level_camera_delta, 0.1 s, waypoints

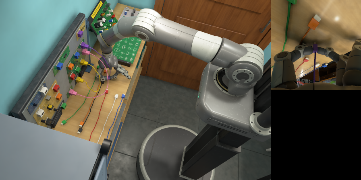R -31 1130 832, 10 97 -24, 95 -3 30, 8, tips 0 -20 157, 30 119 162, 0 12 159, -30 119 161. Base. Camera 1946, 10 83 56, 99 -11 0

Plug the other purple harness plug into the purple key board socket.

R500492502500500500492t500505498i500490507m500494497r500490507 B500500500
